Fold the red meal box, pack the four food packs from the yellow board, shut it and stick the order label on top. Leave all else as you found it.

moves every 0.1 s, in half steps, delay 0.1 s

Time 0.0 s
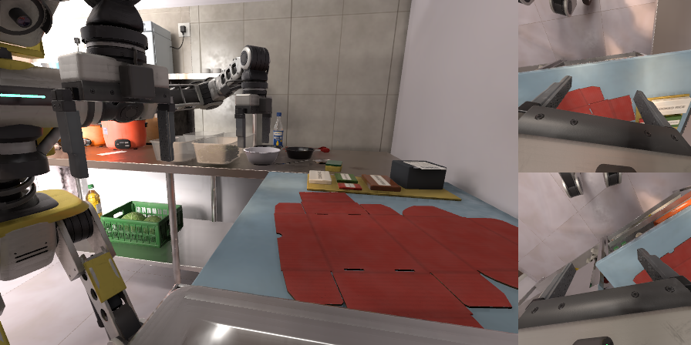C514 R456520332500600500553500585110e404472283 L497524424500600500553500585110e456489480

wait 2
L504502498500498497500
L509504494499496494500
L515508489497494490500
L520510482495490487500
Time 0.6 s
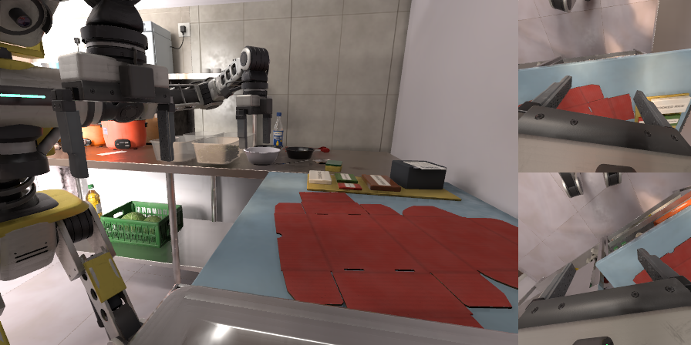C514 R456520332500600500553500585110e404472283 L499525423504600499551499586110e456489480

L525510479493488483500
L530510475492488480500
L537512470489486477500
L540510465485484472500
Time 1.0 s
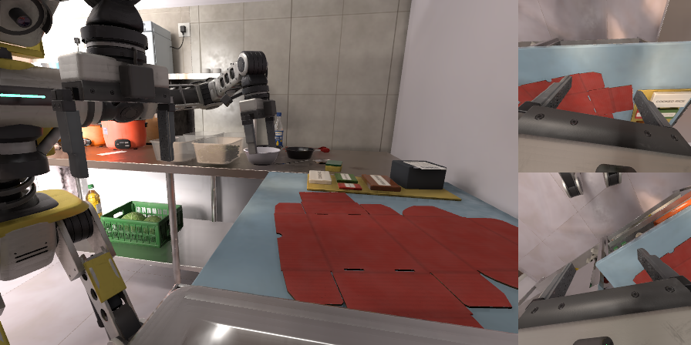C514 R456520332500600500553500585110e404472283 L505528417519598494542497591110e457489480

L540508457482486470500
L539504452478488469500
L538498444472488467500
L535492437467490467500
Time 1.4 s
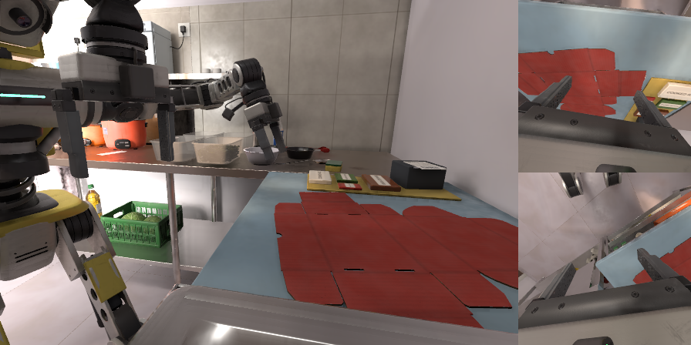C514 R456520332500600500553500585110e404472283 L514529406543589482532504595110e457490480

L528486429464496467500
L521476422459502468500e503514500
L513462413456508466500e504514501
L509442408455516463500e507508497
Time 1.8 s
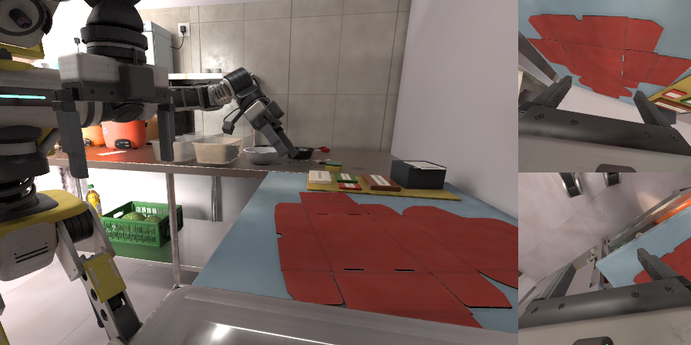C514 R456520332500600500553500585110e404472283 L519524389562567458535524590110e458492479

L504416405458528455500
L499394406464536447500
L489376409471542437500
L476368414480544432500e516486484
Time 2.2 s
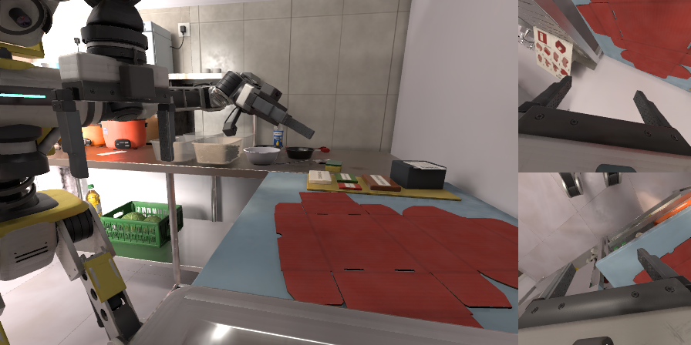C514 R456520332500600500553500585110e404472283 L519502369565526428567526570110e461491477

L458374421487548429500e516476482
L437388426494550429500
L419412435503552431500
L407440441510552431500
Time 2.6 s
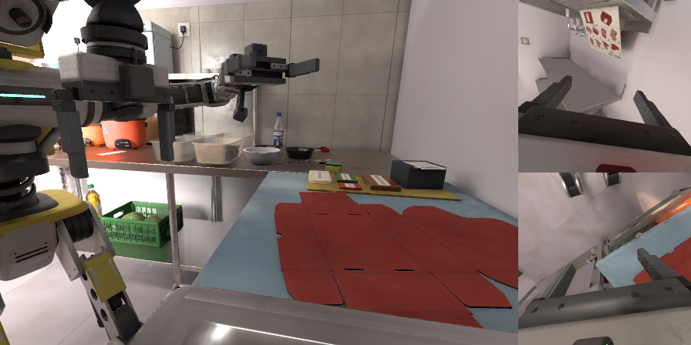C514 R456520332500600500553500585110e404472283 L506478352538495408591485538110e464487472

L403464450516552433500e513478482
L406492460524550436500e512476479
L413520470531546436500e511478481
L430540482537540438500e511478478
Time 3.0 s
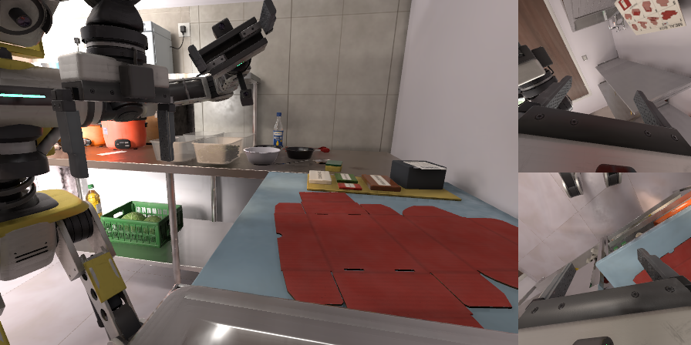C514 R456520332500600500553500585110e404472283 L485476343499503400579439498110e467481467

L449556493543536440500e510478480
L466568503548530443500e509476477
L481578513550526447500e509478477
L491586523555524451500e510480475
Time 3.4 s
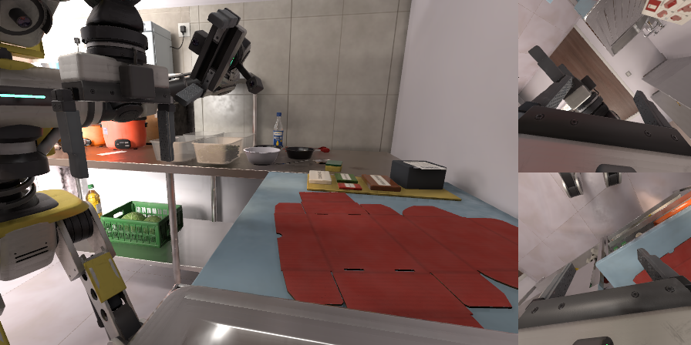C514 R456520332500600500553500585110e404472283 L477490343485541410542420457110e469477463

L497592532559520456500e513484472
L499590539558516463500e513488472
L497582545557514469500e514492470
L501572547553510474500e514496470
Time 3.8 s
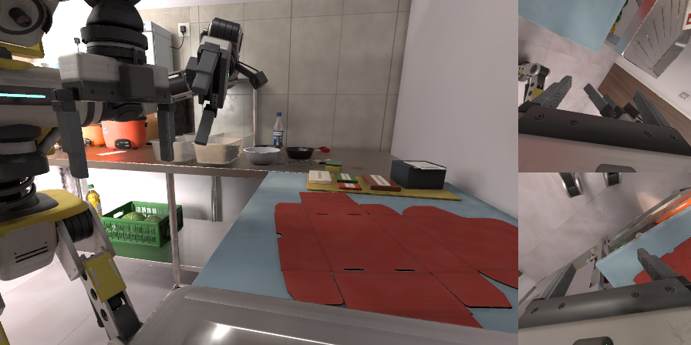C514 R456520332500600500553500585110e404472283 L476509352492578438512439421110e472474457

L506562546549508476500e514500473
L510550544545506475500e514500470
L513536541539502476500e512500477
L515526538532500479500e510500480
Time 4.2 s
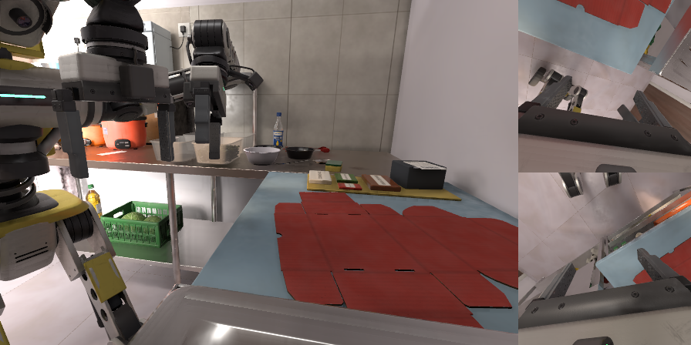C514 R456520332500600500553500585110e404472283 L479521362507594468499468405110e475474451

L516520533528500481500e508502481
L515514528523500482500e507504483
L514508522519500484500e506502485
L512504518517498487500e505498486
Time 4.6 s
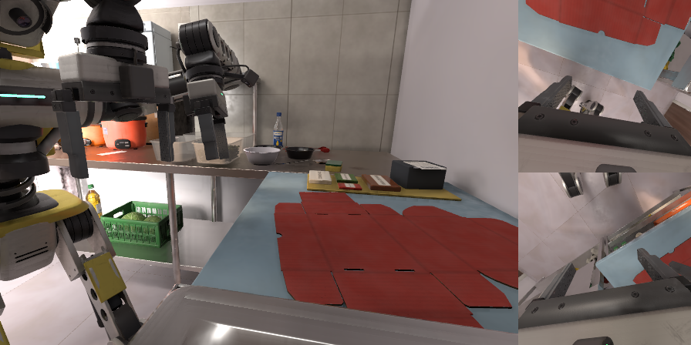C514 R456520332500600500553500585110e404472283 L482524368520597485496486401110e476475448

L508502513513498489500e504500491
L506500509507500493500e503504492
L504500505503500495500
hold
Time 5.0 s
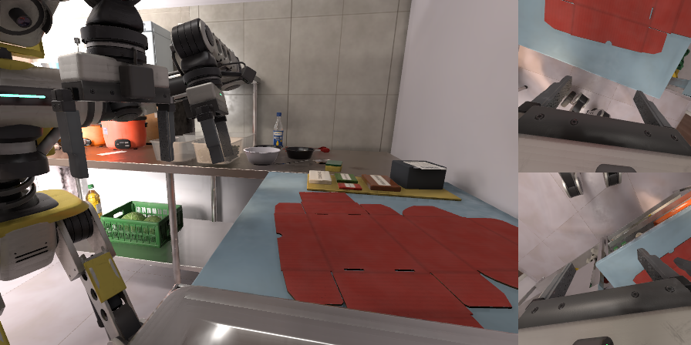C514 R456520332500600500553500585110e404472283 L483524370526596492497492400110e477475446

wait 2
B500500502
B499500506
B499500511
L500500500 B498500517
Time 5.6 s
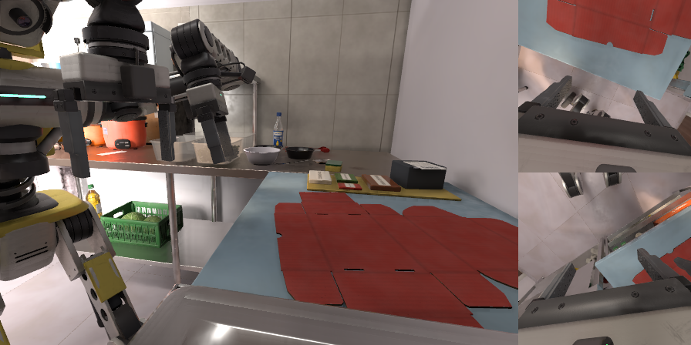C514 R457520333500600500552500585110e406472284 L483524372526596492498492400110e475475448

B497500523
B497500529
L499500502 B496500534
R502500501 B495500540
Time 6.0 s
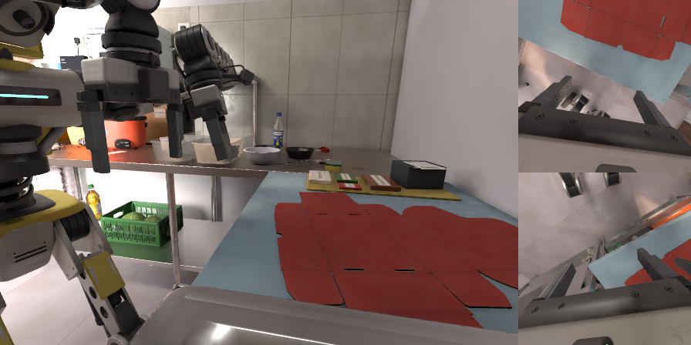C514 R459520341500600500546500589110e413472288 L483524381527596494505492400110e468475458

B495500545
L500500503 B495499549
B494499554
B493500558
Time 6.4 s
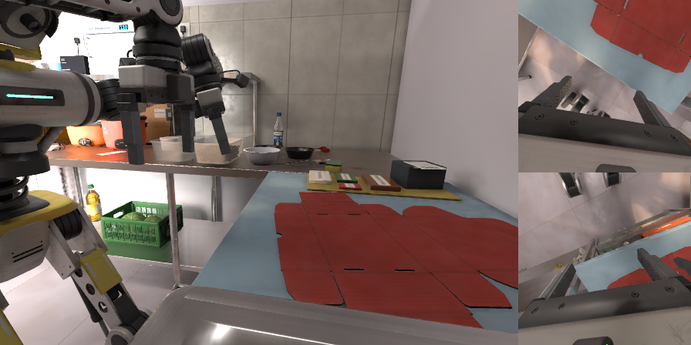C514 R463520355500600500533500595110e424472297 L480524398527596498520492402110e453475473

R499500502 B493500562
B492500566
B492499570
B492499573
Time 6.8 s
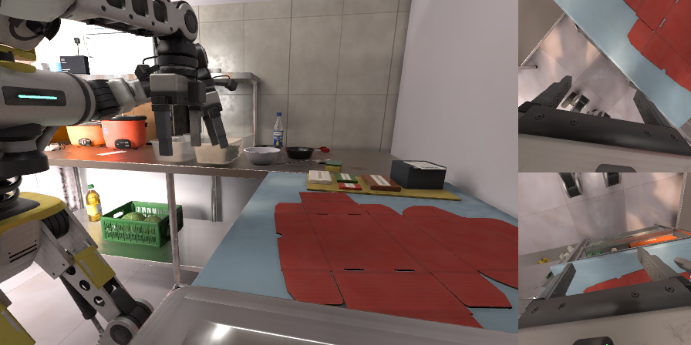C514 R463520376500600500513500599110e437472311 L472524421527596503538492408110e430475490

B492499576
B491500578
B491500580
R499500502 B490499581
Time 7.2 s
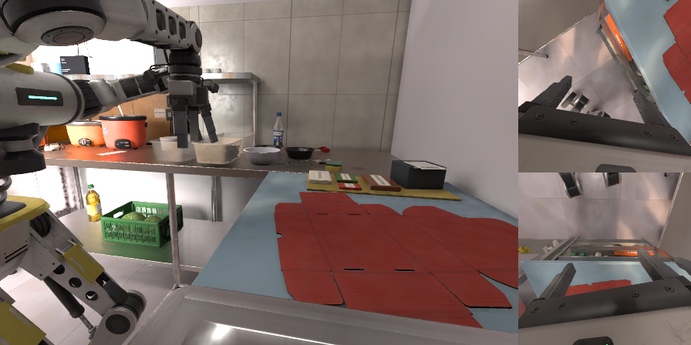C514 R459520396500600500493500600110e446472326 L459524443526596509556492418110e408475500

B490499583
B490499584
L499500502 B491499584
B491499584
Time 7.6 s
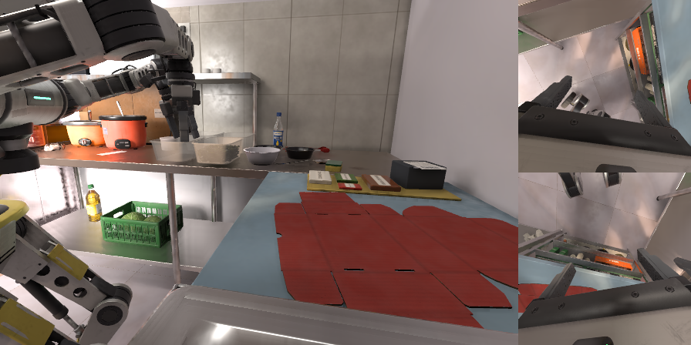C514 R447520424500600500465500594110e455472355 L433524468522596516577492437110e364475509

B491500584
B490500584
B490499583
B491499581
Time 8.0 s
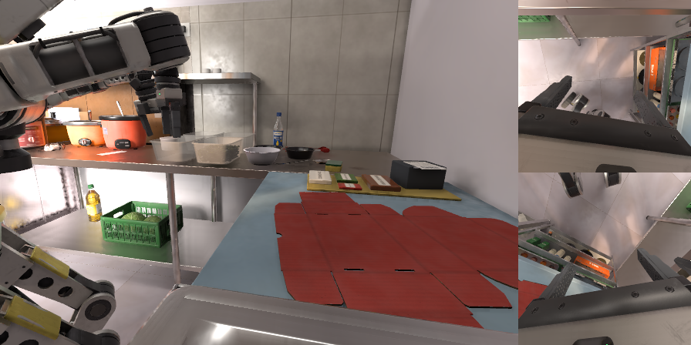C514 R430520444500600500442500581110e455472380 L405524484518596521591492459110e328475505

B491499578
B491499576
B492500574
B492500571
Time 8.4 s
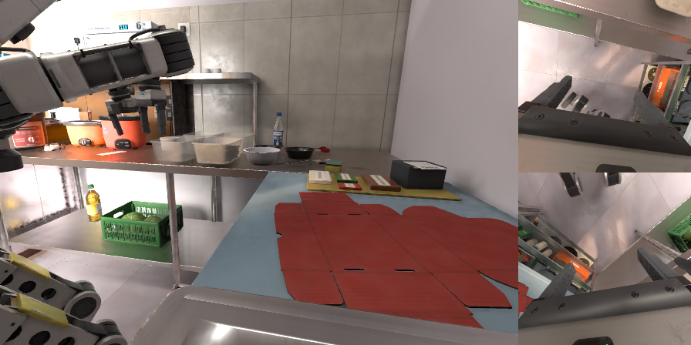C514 R410520458500600500424500565110e450472402 L376524491512596524598492482110e297475493

B492499567
L501500498 B493499564
B494500560
R502500501 B494500556
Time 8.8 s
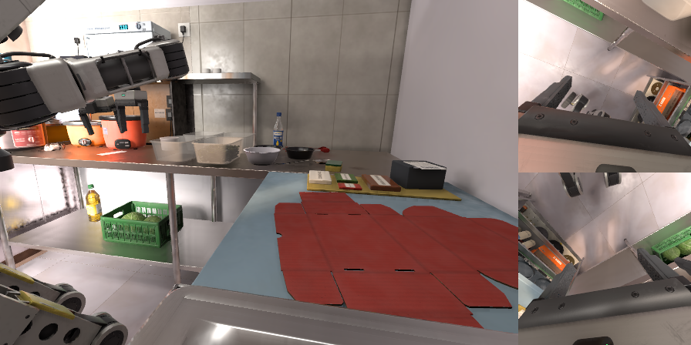C514 R391520467500600500413500549110e442472419 L351524491507596527600492502110e273475479

L500500500 B494500551
B494500546
B495500541
B496500536
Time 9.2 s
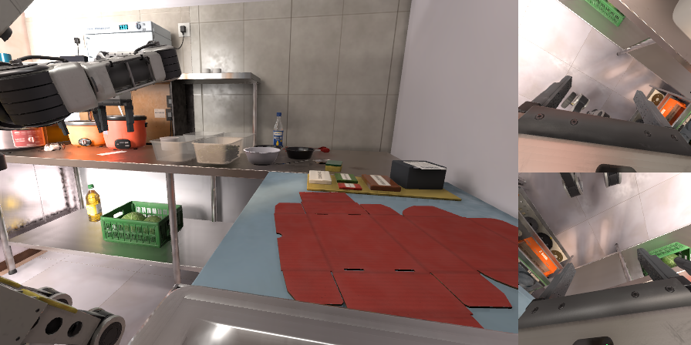C514 R377520470500600500407500536110e435472428 L335524489503596527598492516110e261475468

L502500501 B497500531
B497500525
B498499520
R501500498 B498500514
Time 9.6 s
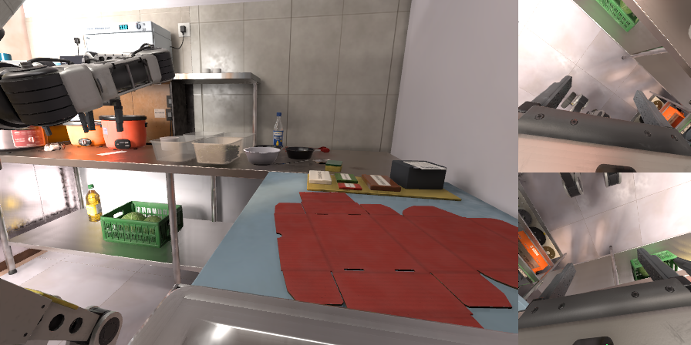C514 R366520471500600500403500526110e428472436 L322524486500596527596492526110e251475456

R503500500 L503500500 B499500508
hold
B503500495
B506500488
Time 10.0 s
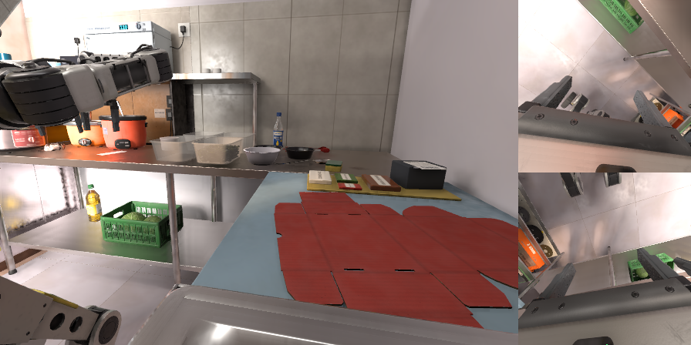C514 R364520471500600500403500524110e427472437 L320524485500596527596492528110e250475455

B510500481
B514500474
L502500501 B517499467
R502502501 B520499460
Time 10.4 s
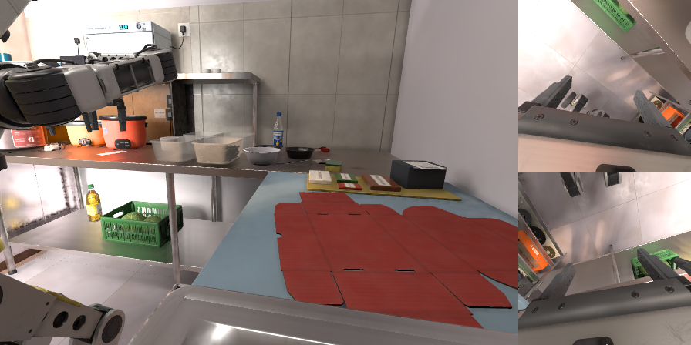C514 R372520475500600500405500531110e434472436 L329524491502596527597492521110e259475468

R503500500 B524499454
B527499448
B530498442
B532498437
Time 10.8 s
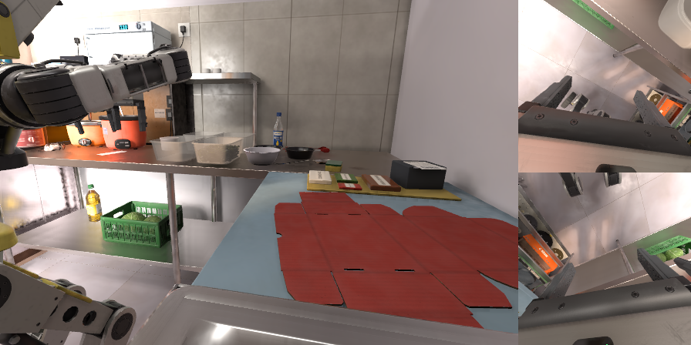C514 R391520480500600500410500544110e447472432 L350524503506596527599492507110e279475492

L503500500 B535498433
B537498429
B539497426
R501500498 B540497423
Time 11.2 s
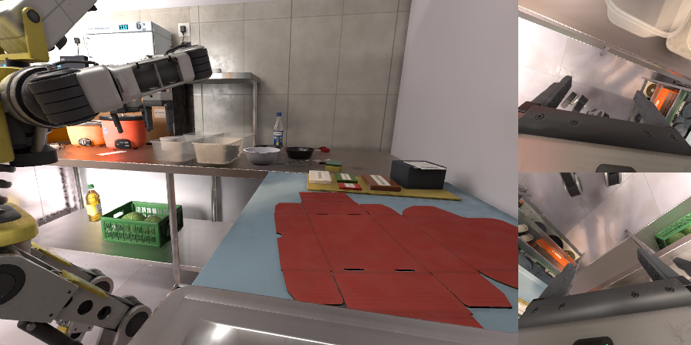C514 R418520482500600500422500562110e463472423 L383524513511596525599492486110e312475518

B541497420
B542497418
B542497418
B542497418
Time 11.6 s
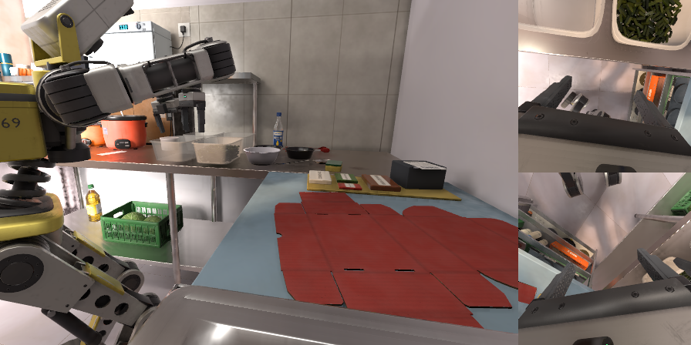C514 R449520478500600500439500580110e479472410 L423524516517596521592492462110e356475539

B542497418
B542497418
B541497420
B540497423
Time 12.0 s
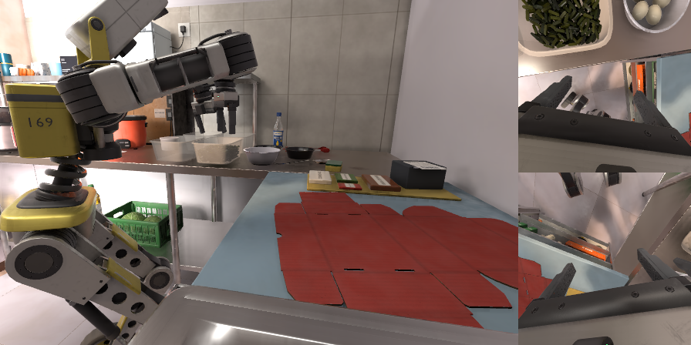C514 R479520466500600500461500592110e490472392 L463524510521596517580493440110e403475548

B539497426
B537497429
B534498433
B532498437
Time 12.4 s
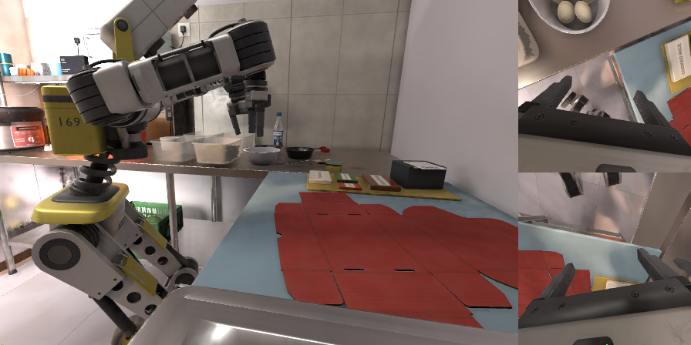C514 R502520449500600500483500599110e497472375 L497524495525596511564493424110e446475546

B530498442
B527499448
R500500500 B523499454
B520499461
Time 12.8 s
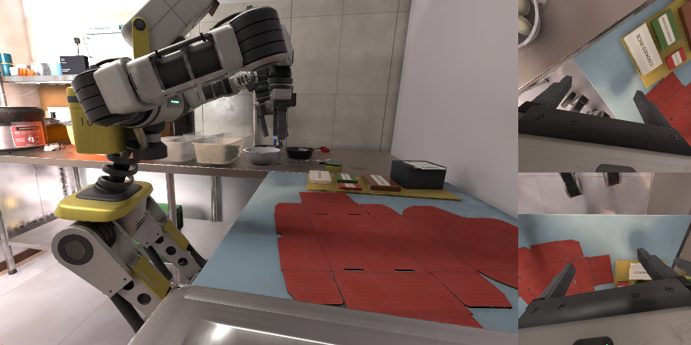C514 R517520433500600500500500600110e499472362 L520524479526596507550493414110e477475539

L499500502 B517500467
B514500474
R499500502 B510500481
R499500502 B506500489
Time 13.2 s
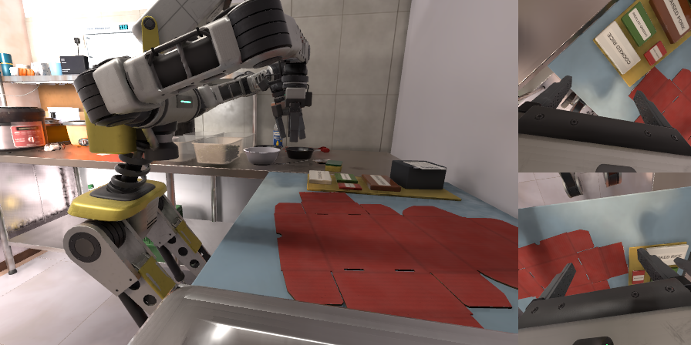C514 R524520423500600500509500600110e499472355 L531524469527596504542492410110e492475533

L499498502 B502500495
B499500491
B497500479
L500500497 B496500464
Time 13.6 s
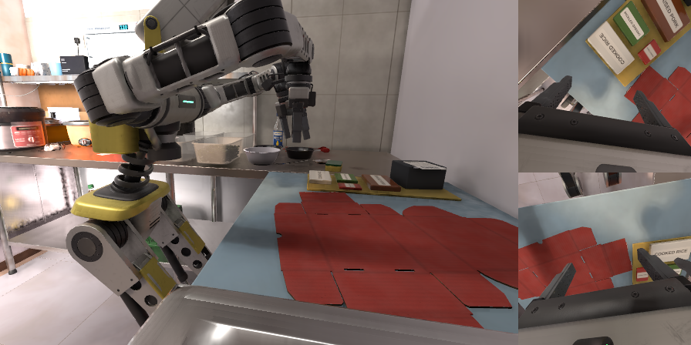C514 R524520420500600500513500599110e497472352 L533524466527596503539492408110e496475531

B495500450
R500500497 L500500497 B494501440
B493501433
B493500430
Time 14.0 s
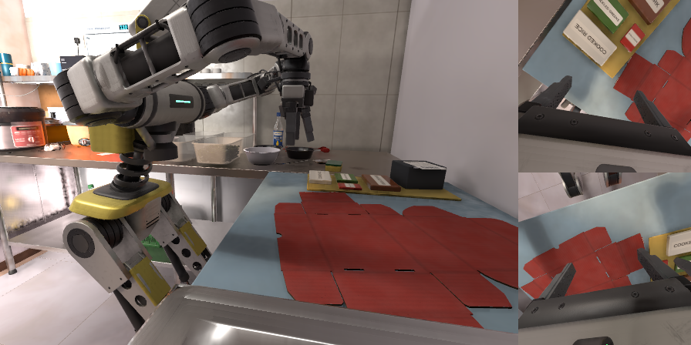C514 R519520404500600500528500596110e480472341 L535524448527596499524492403110e510475517

B493500430
B493500434
B493501441
B494501451
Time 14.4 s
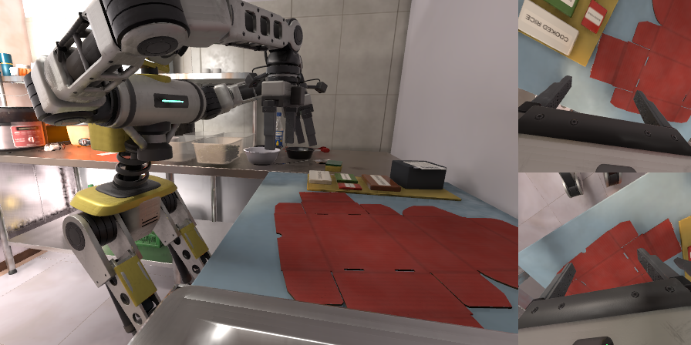C514 R510520387500600500546500589110e463472334 L534524427527596494506493400110e521475503

B496500463
R502500501 B498500478
hold
R502500504 L502502504
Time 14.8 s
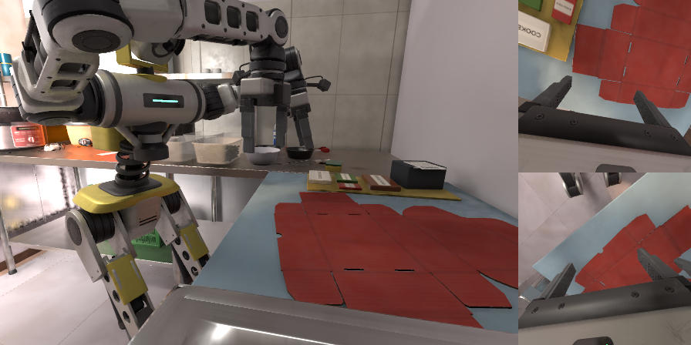C514 R503520378500600500556500583110e449472330 L531524415526596491494493400110e527475491

hold
L500500500
hold
hold
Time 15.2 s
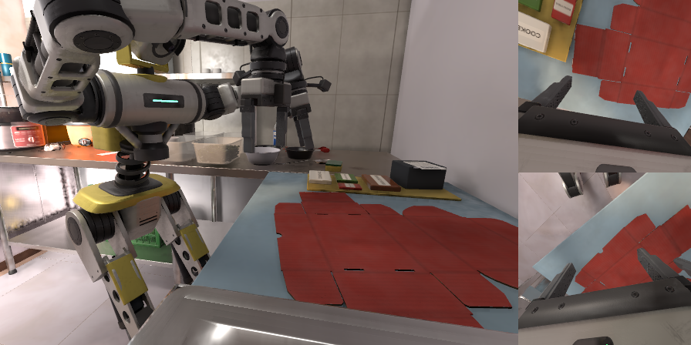C514 R504520378500600500556500583110e450472331 L532524415526596491494492400110e527475492

hold
R500506500e500506500 L500506500e500506500
R500520500e500520500 L500522500e500522500
R500534500e500534500 L500536500e500534500
R500538500e500538500 L500536500e500538500
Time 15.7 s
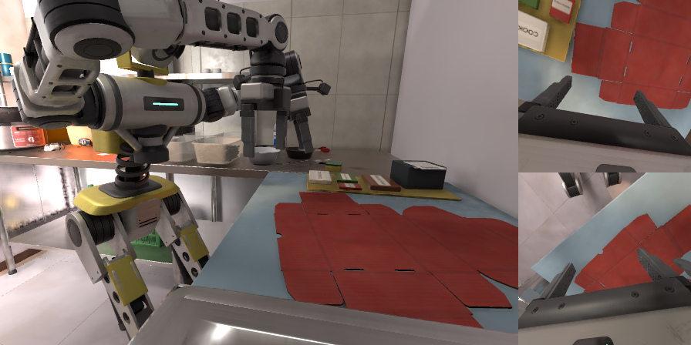C514 R504524378500600500556500583110e450477331 L532529415526596491494492400110e527480492

R500528500e500530500 L500526500e500530500
R500512500 L500512500
hold
L500500500
